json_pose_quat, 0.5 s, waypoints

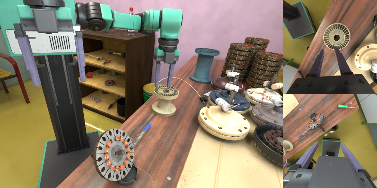R 479 68 262, 0 0 -100, 0 -100 0, 80. L 351 408 151, -4 2 -100, 23 97 1, 38. Camera 840 109 402, -81 35 -47, 37 93 5
{"right": {"position": [0.479, 0.068, 0.262], "rotation": [0.001, 1.000, 0.000, -0.001], "gripper": 0.080}, "left": {"position": [0.351, 0.408, 0.151], "rotation": [0.022, -0.116, -0.993, -0.008], "gripper": 0.038}}

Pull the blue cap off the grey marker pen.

{"right": {"position": [0.479, 0.068, 0.263], "rotation": [0.000, 1.000, 0.000, 0.000]}, "left": {"position": [0.416, 0.326, 0.068], "rotation": [0.062, -0.404, -0.912, -0.028]}}
